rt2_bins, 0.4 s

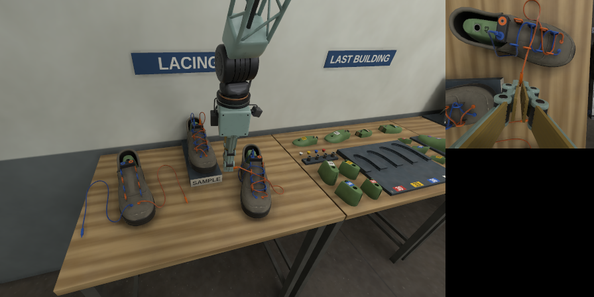R 818 -9 145, 10 -3 -100, -98 20 -10, 5. Camera 305 176 585, 79 -25 -56, -28 -96 3

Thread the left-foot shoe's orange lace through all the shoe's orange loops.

0 127 194 197 130 135 196 255
